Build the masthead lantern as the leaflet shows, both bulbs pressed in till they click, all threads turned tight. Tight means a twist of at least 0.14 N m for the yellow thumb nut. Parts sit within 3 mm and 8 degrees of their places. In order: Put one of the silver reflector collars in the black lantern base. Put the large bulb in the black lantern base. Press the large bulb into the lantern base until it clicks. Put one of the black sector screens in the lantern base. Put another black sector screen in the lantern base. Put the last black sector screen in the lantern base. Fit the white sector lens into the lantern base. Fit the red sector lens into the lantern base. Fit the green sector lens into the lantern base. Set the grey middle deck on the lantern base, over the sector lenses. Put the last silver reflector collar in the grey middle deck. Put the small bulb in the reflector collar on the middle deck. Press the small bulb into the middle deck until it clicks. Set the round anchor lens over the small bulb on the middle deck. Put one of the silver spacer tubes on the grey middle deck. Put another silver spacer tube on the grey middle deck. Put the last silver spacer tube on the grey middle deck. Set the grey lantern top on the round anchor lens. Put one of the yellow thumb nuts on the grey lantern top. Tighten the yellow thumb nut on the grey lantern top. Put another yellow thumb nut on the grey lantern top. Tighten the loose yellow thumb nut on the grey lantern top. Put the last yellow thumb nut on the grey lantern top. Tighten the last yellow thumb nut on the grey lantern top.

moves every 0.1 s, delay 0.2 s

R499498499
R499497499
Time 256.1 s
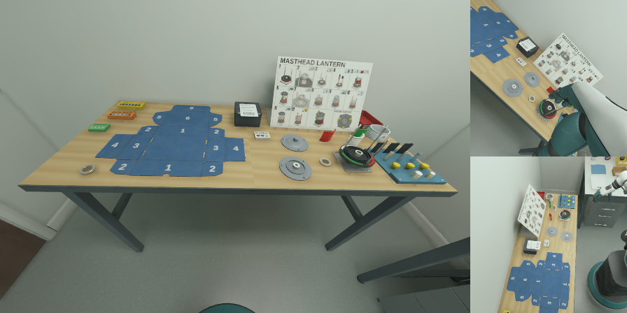C543 R588507285500600500480500598096t515488623i521606624m504606625r487607622l472604602e603504196 E488527

R499493498e503498500
R499489497e505494499
R499484496501500500500e506489498
R499482497e507485499
R499478498e506479498
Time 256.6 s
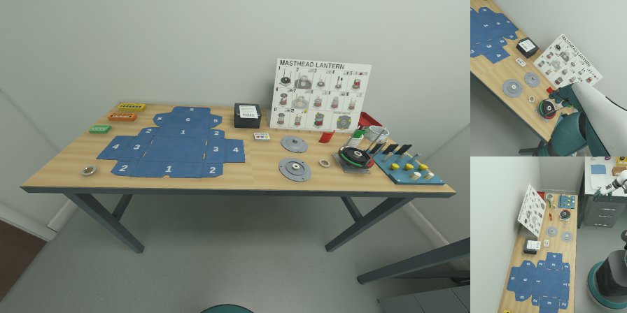C543 R588508286500600500480500598096t515488623i521606624m504606625r487607622l472604602e603504197 E488527

R499474499e505474498
R499471499e502470497
R499470499e500469497
R499472499e501471497
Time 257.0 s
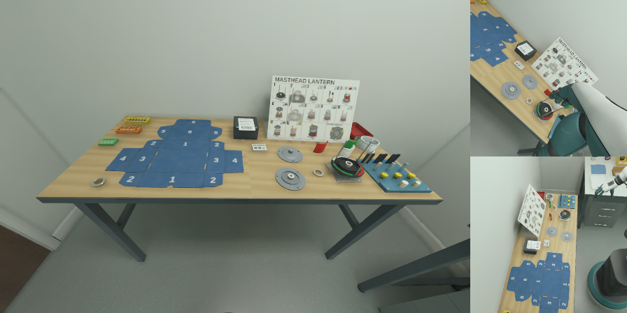C540 R587510291500600501480499598096t515488623i521606624m504606625r487607622l472604602e603505201 E488527

R498475499e504475498
R498476500e506476498
R499475500e504474498
R499476500e505476499
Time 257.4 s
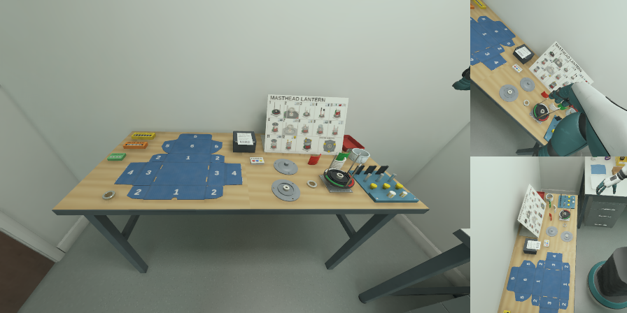C537 R586511297500600501480499598096t515488623i521606624m504606625r487607622l472604602e601504206 E488527

R498476500e504476499
R498475501e504475499
R498474501e503474499
R498474500e503474499
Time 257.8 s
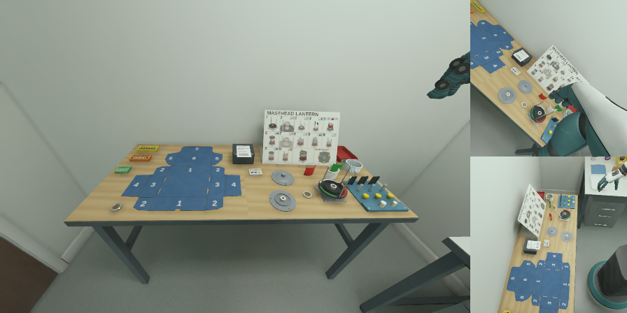C534 R584514303500600501480499598096t515488623i521606624m504606625r487607622l472604602e600505210 E488527

R498474500e503474499
R499474501e502474499
R499476501e502476500
R498477501e503478500
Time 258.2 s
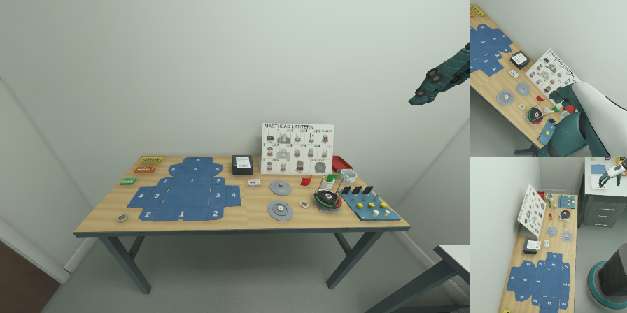C532 R583515308500600501480499598096t515488623i521606624m504606625r487607622l472604602e598504214 E488527

R498478501e504478500
R498476501e503477500
R498477501e503478501
R498476501e502477500
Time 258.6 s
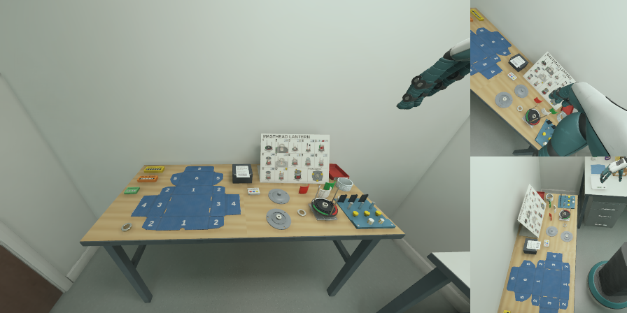C530 R582517312500600501480499598096t515488623i521606624m504606625r487607622l472604602e597504218 E488527

R498478501e503479501
R498477502e502478501
R498478502e504480501
R498477502e503478501
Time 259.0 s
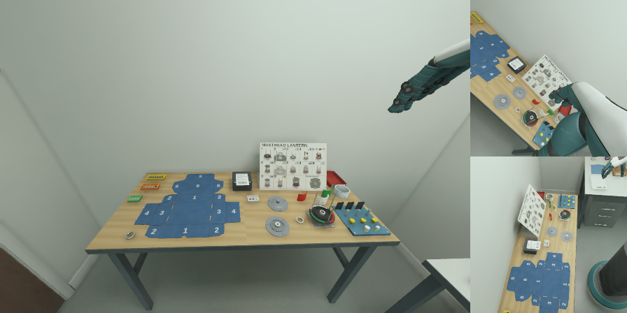C529 R582517316500600501480499598096t515488623i521606624m504606625r487607622l472604602e596503220 E488527

R498478501e504479501
R498478501e504479501
R498478501e504480501
R498479502e504480502
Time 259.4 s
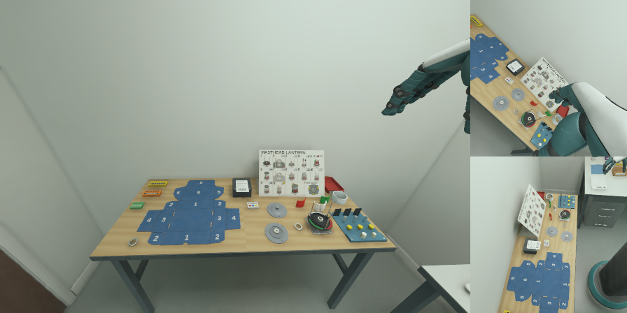C528 R581518318500600501480499598096t515488623i521606624m504606625r487607622l472604602e595503222 E488527

R498479502e504480502
R498478501e503479502
R498478501e503480502
R498480501e505483502
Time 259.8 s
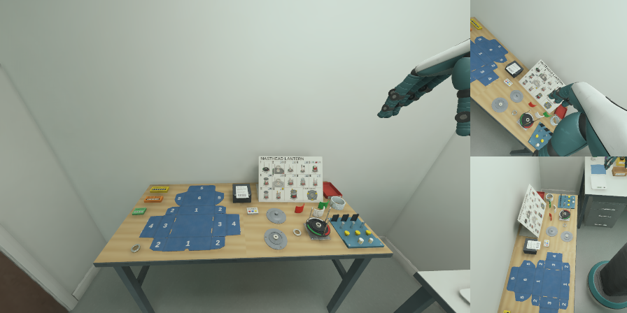C527 R581519320500600501480499598096t515488623i521606624m504606625r487607622l472604602e595503224 E488527

R498484501e509487503
R498489501e509491503
R499493502e507495503
hold
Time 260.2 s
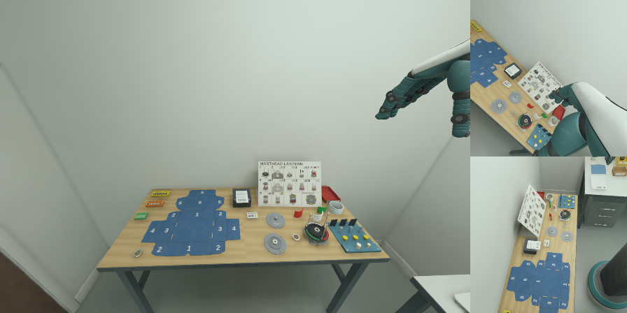C527 R580520320500600501479499598096t515488623i521606624m504606625r487607622l472604602e596503224 E488527

R498498501
hold
hold
hold
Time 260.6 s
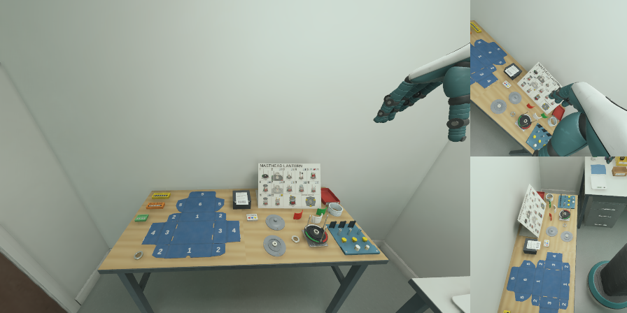C527 R580521321500600501480499598096t515488623i521606624m504606625r487607622l472604602e597505225 E488527

R498498501499500500500
B501499504
B502498513
B504496524
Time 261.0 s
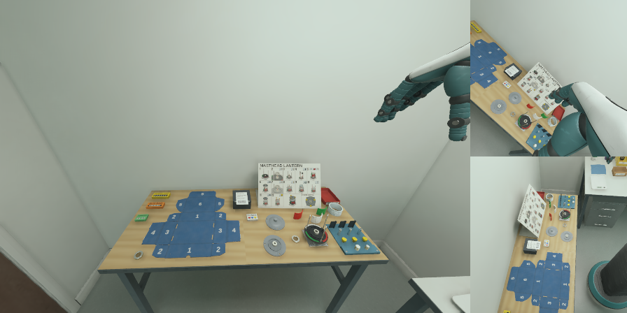C527 R580521321500600500480500598096t515488623i521606624m504606625r487607622l472604602e597504225 E488527

B507494535
B509492545
B510490554
B511489561
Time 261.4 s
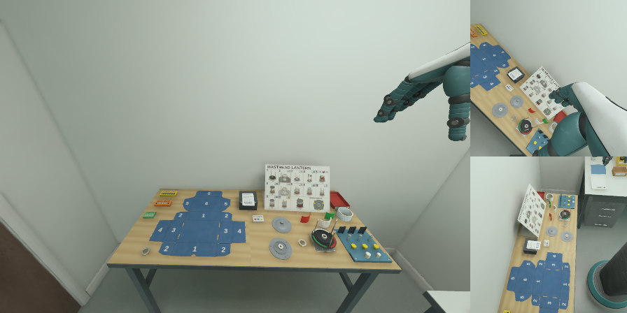C527 R581521321500600500480500598096t515488623i521606624m504606625r487607622l472604602e597504226 E488527

B513489568
B514488573
B515487578
B516487580
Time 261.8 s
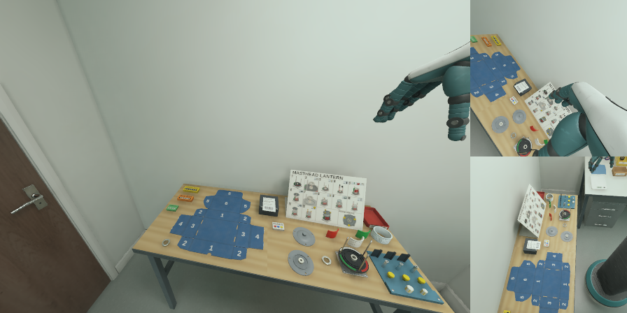C527 R580521321500600500480500598096t515488623i521606624m504606625r487607622l472604602e596504225 E488527

B516487580
B515487578
B514487577
B514488571
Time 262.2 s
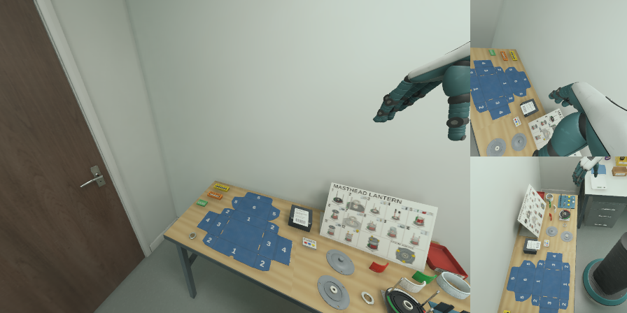C527 R580521321500600500480500598096t515488623i521606624m504606625r487607622l472604602e596504225 E488527

B513489565
B511490559
B509491551
B507493540
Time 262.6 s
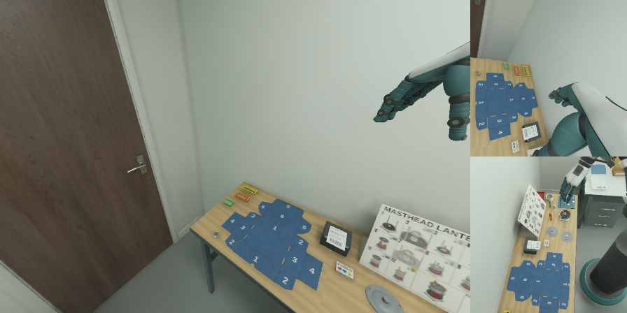C527 R580521320500600500480500598096t515488623i521606624m504606625r487607622l472604602e596504224 E488527

B506495530
B504497520
B502498510
hold
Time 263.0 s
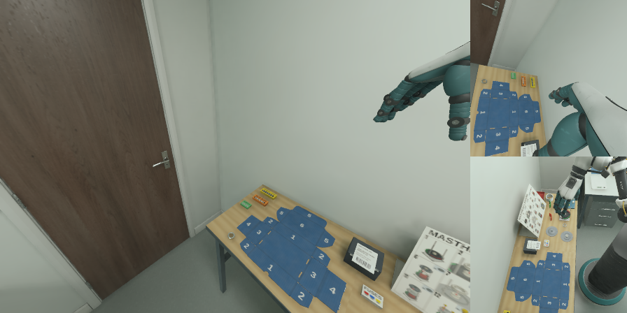C527 R580521320500600500479500598096t515488623i521606624m504606625r487607622l472604602e596504224 E488527

hold
hold
hold
hold
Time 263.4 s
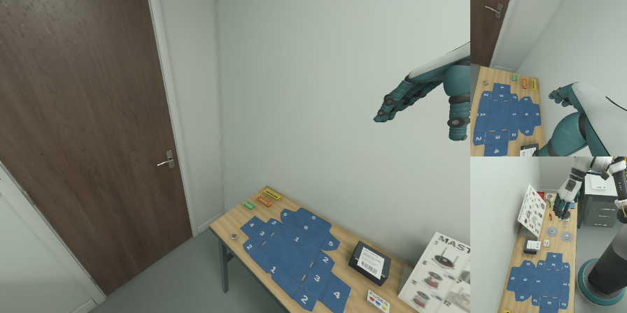C527 R580521321500600500480500598096t515488623i521606624m504606625r487607622l472604602e596504224 E488527

hold
hold
hold
hold
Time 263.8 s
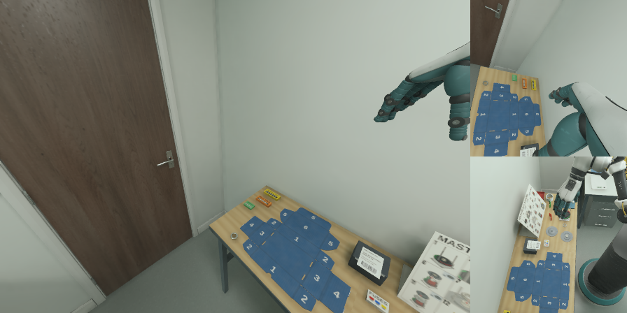C527 R580521321500600500480500598096t515488623i521606624m504606625r487607622l472604602e596504225 E488527

hold
R499499502
R500500503500499500500
R500502504
R501503506500498500500
R503504508501497500500
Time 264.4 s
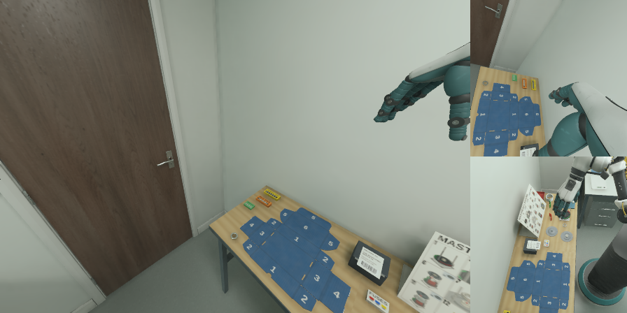C527 R581521321500600500479500598096t515488623i521606624m504606625r487607622l472604602e597504225 E488527

R504505509501497499500
R505507510501496499500
R505509512501496499500
R506511514502495500500
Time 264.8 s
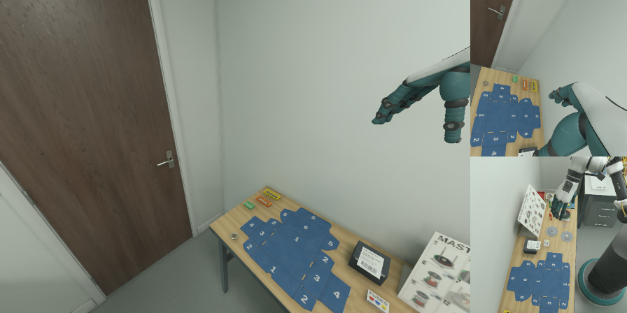C527 R582523323500600501476499597096t515488623i521606624m504606625r487607622l472604602e600507227 E488527

R507513516502495500500
R507515517502494500500
R507517518502494500500
R506519520502494499500
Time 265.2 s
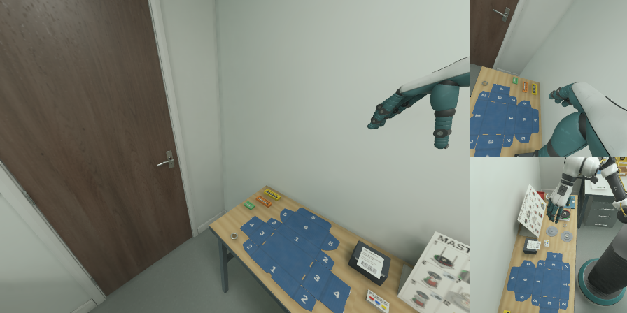C527 R586528328500600503469497595096t515488623i521606624m504606625r487607622l472604602e605513232 E488527

R506520521502494499500
R505522522503493499500
R504525523503492500500
R504527525503492500500
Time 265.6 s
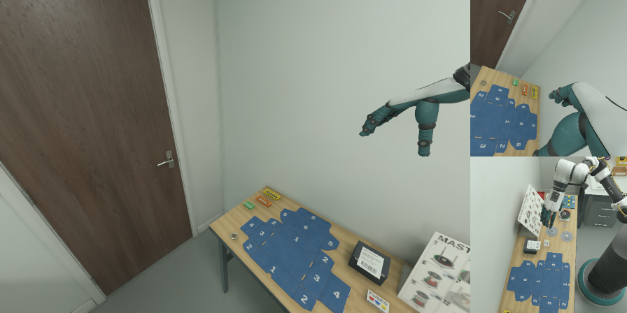C527 R589536336500600506462495592096t515488623i521606624m504606625r487607622l472604602e611522240 E488527

R503529526504493500500
R500531527504493500500
R497534527504492500500
R496536527504492500500e503545528
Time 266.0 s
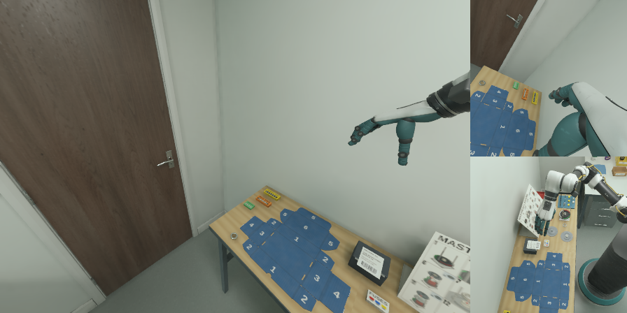C527 R591547345499599510452491587096t515488623i521606624m504606625r487607622l472604602e616535249 E488527

R493537527504492500500e501552528
R490539527504493500500e497550528
R487540527504493500500
R484542526505493500500
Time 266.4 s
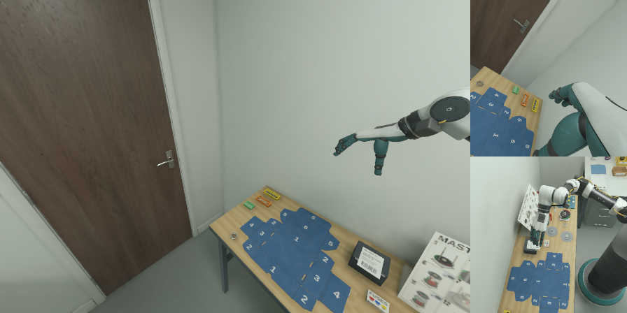C527 R590562356496599515443486581096t515488623i521606624m504606625r487607622l472604602e618553260 E488527

R481543525505493501500
R479543524504493500500
R476543523504494500500
R473542523505494500500
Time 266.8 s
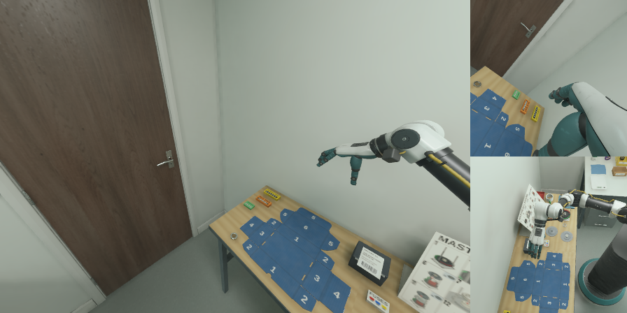C527 R585579366494598521435481574096t515488623i521606624m504606625r487607622l472604602e614571269 E488527

R473541522504496500500
R473538521504497500500
R472537520503498499500
R472534519503500498500
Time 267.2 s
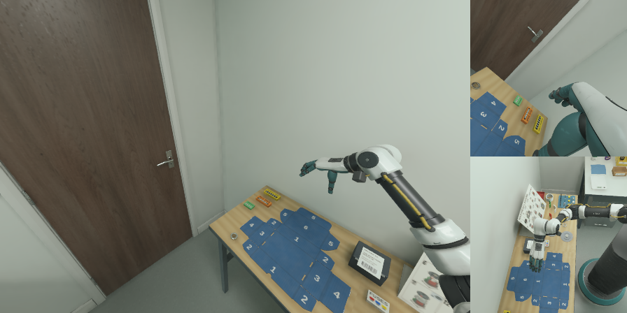C527 R575597376492596525430476567096t515488623i521606624m504606625r487607622l472604602e604591278 E488527

R471532518
R470530517501501498500
R468527516501502497500
R466525514500502497500
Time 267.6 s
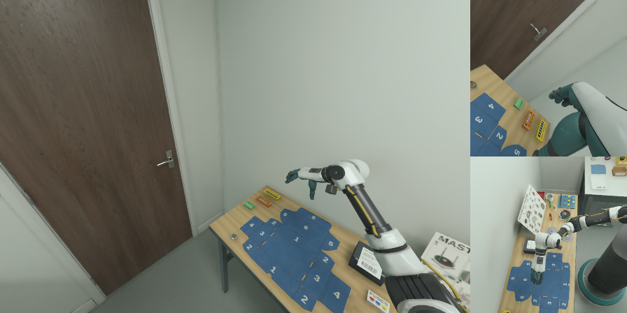C527 R565612384493596528429475566096t515488623i521606624m504606625r487607622l472604602e589606285 E488527

R464523512499502496500
R464520509499501496500
R462518507499501496500
R461515505499501496500
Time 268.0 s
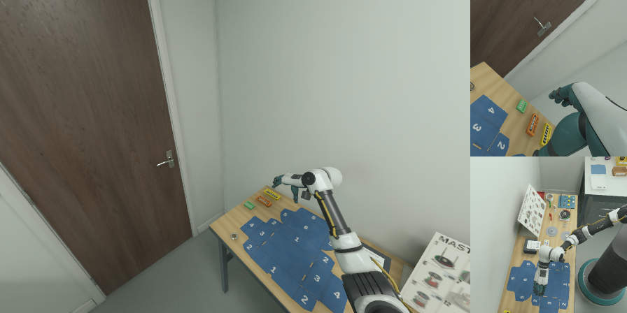C527 R552623391497596528429478567096t515488623i521606624m504606625r487607622l472604602e571616291 E488527

R459513503498500496500
R459510501498500496500
R459508500498499496500
R461506498498499496500
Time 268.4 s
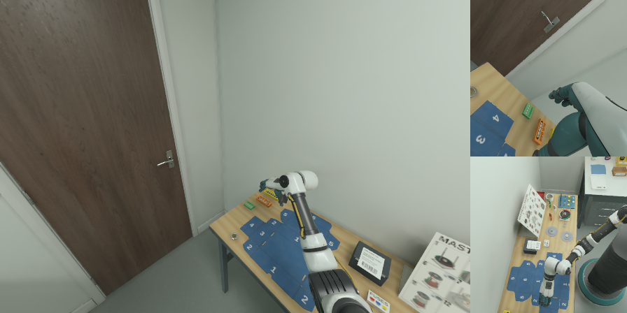C527 R537630393502597526429483569096t515488623i521606624m504606625r487607622l472604602e553620295 E488527

R462503497498499496500
R463502496499499496500
R465501495499498496500
R467499494499498496500
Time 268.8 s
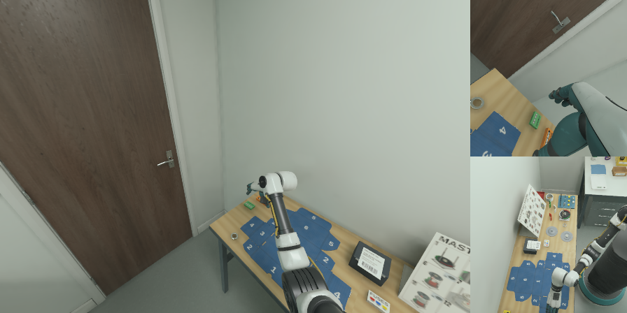C527 R522634393507597523428489568096t515488623i521606624m504606625r487607622l472604602e537621296 E488527

R469497493499499496500
R472497493499499497500
R475497494499498497500
R478496494499498497500
